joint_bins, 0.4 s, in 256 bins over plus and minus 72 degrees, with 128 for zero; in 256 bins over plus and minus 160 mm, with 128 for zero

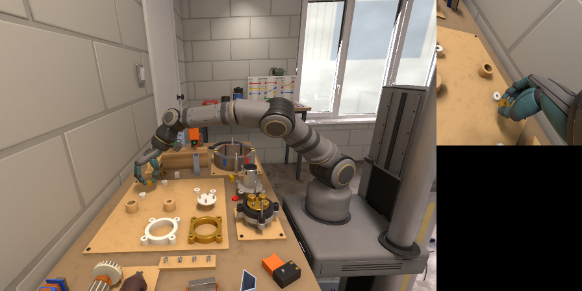R joints -18 43 -45 67 58 55 -52, 645 -22 49, 1 0 -100, 95 31 1, 13, tips 13 26 104, 20 51 105, 5 52 105. Torso joints 427. Base. Camera 418 614 383, -1 -94 -33, -100 2 -3

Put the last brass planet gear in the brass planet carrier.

101 93 123 167 109 117 124 0 129 131 127 127 127 127 128 126 127 128 128 128 128
